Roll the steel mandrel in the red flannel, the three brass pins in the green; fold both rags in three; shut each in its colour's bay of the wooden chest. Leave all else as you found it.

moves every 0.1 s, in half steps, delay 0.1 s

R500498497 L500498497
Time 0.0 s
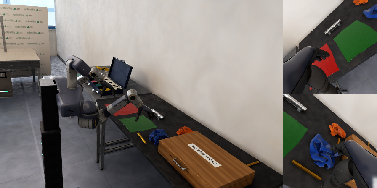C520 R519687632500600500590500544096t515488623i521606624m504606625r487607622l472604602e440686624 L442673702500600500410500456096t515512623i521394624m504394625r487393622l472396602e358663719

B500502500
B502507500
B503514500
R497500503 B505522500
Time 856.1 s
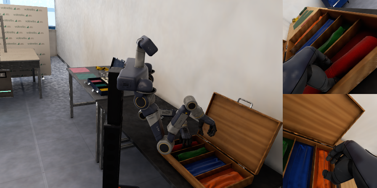C520 R607659545509600500599491513024t515527624i521566625m504566625r487567622l472569609e549681541 L593723604501600492472508596031t515481625i522435629m505437628r488438621l472446609e522693669

Lt494511498i500494500m500496498l499492501
Lt498509499i501494501m500498499l499492501
Lt501505500l500491501
Lt504501501i501494501r500498501l501493500
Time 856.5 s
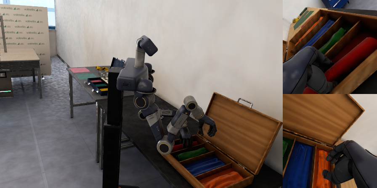C520 R607659545509600500599491513024t515527624i521566625m504566625r487567622l472569609e549681541 L593723604501600492472508596038t511485624i522429629m505435627r488434621l471436610e522693669

Lt506498501i500499500m499499501r500497501
Lt507495501
L496508504499500499500t507494501i500497500r500499500
Lt506495500m500501499r500501500
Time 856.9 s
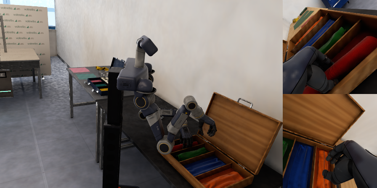C520 R607659545509600500599491513024t515527624i521566625m504566625r487567622l472569609e549681541 L593723605501600491472509596033t517480625i522430629m504434628r488432622l472431609e522693669

L497498503t505498500
Lt503503499
Lt501507499
Lt499510499
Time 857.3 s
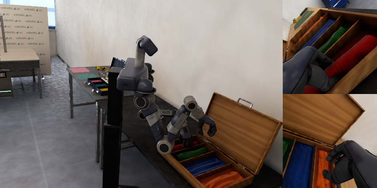C520 R607659545509600500599491513024t515527624i521566625m504566625r487567622l472569609e549681541 L593723604501600491472509596033t521478625i522427629m504434627r488433622l472431609e522693669

Lt498512499
Lm501500500r500500499
Lt499511499m501499501
L496494507t499511499
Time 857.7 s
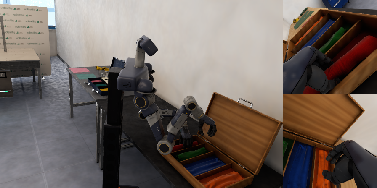C520 R607659545509600500599491513024t515527624i521566625m504566625r487567622l472569609e549681541 L593723604501600491472509595035t519481624i522427629m504435627r488435621l472431609e522693669

L496492507t499510500m501497501r500497500
L496490507t499508501r499496501
L496490507t500504501m499500500r499495501
L496492507
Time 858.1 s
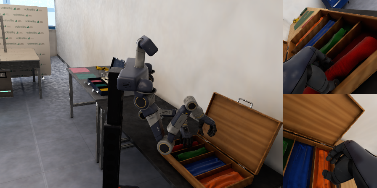C520 R607659545509600500599491513024t515527624i521566625m504566625r487567622l472569609e549681541 L593722604501600492472508596038t517483624i522427629m505433628r487432622l472431609e522693669

Lt502499501r501502500
L499502504
Lt502500501
L497496503t502500501r500501500
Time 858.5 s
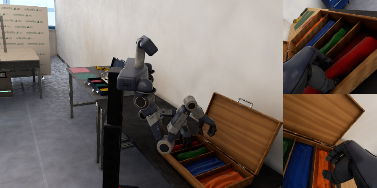C520 R607659545509600500599491513024t515527624i521566625m504566625r487567622l472569609e549681541 L593722605501600491472509596036t518480625i522427629m504434627r488433622l472431609e522693669

hold
Lt501501499
L499494501t500502498
Lt500507498
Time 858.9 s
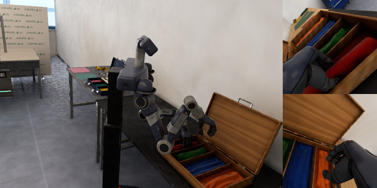C520 R607659545509600500599491513024t515527624i521566625m504566625r487567622l472569609e549681541 L593721605501600491472509596035t520479625i522427629m504434627r488433622l472431609e522693669

Lt500506498
hold
Lt500505500
L496504504t497498502i500501500m500499498r500499500l501499500
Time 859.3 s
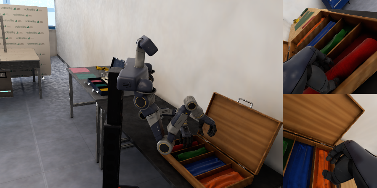C520 R607659545509600500599491513024t515527624i521566625m504566625r487567622l472569609e549681541 L593720604501600491472509596035t519480623i522427629m504434627r488433622l472431609e523693669

L496500504t495501502i499498496m500491498r500491500l501491500
L498492506t494502501i499500496m500490498r500490500l500490500
L499486504i499496496
L497486503t499502500
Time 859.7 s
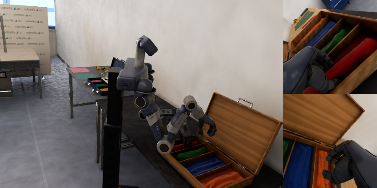C520 R607659545509600500599491513024t515527624i521566625m504566625r487567622l472569609e549681541 L593719605501600491472509596040t514481625i521427626m504425625r488424622l472422609e523693669

L497486503t500502500
L497486503t501502500
L497486503t501502500
L497486503
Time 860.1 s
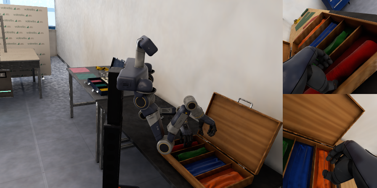C520 R607659545509600500599491513024t515527624i521566625m504566625r487567622l472569609e549681541 L593716605501600491472509596044t514483625i521424625m504424625r488423622l472421609e523693669

L497486503t501500500
L497486503
L497486503
L497486503
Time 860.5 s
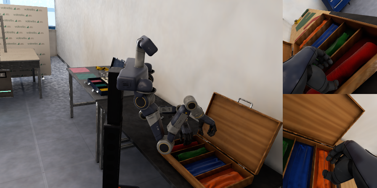C520 R607659545509600500599491513024t515527624i521566625m504566625r487567622l472569609e549681541 L592714606501600491472509596044t515483625i521424625m504424625r488423622l472421609e524693669

L499490501
L497494500
hold
hold
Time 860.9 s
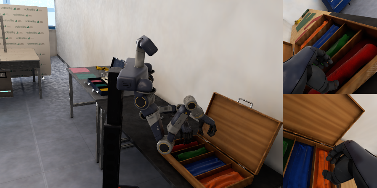C520 R607659545509600500599491513024t515527624i521566625m504566625r487567622l472569609e549681541 L592712606501600491472509596044t515483625i521424625m504424625r488423622l472421609e525692669

L499490501501500501500
L497480503501498501500
L497468503504496501500
L496460504506494502500
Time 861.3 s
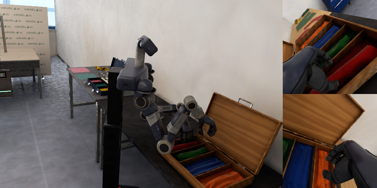C520 R607659545509600500599491513024t515527624i521566625m504566625r487567622l472569609e549681541 L592708606500600493470507595044t515483625i521424625m504424625r488423622l472421609e527692669

L495456503504494504500
L496456504504494504500
L496456504506494502500
L496458504506496502500
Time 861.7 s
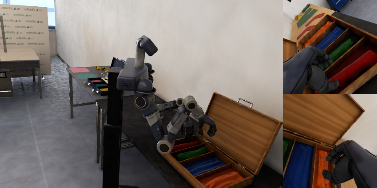C520 R607659545509600500599491513024t515527624i521566625m504566625r487567622l472569609e549681541 L592699607498600497466502594044t515483625i521424625m504424625r488423622l472421609e534691670

L497466503503496503500
L497474503
L496486502501498501500
L497496500
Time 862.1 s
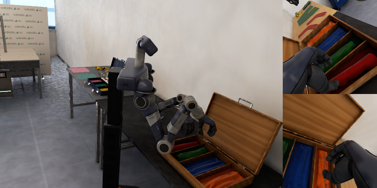C520 R607659545509600500599491513024t515527624i521566625m504566625r487567622l472569609e549681541 L591693608497600499463500593044t515483625i521424625m504424625r488423622l472421609e539690670

hold
hold
R505484507501498499500t500499500i500501500m500501500r500501500l500501500e509488478 L492498512500496500500
R511466515503494497500e519474458 L486496525500492500500
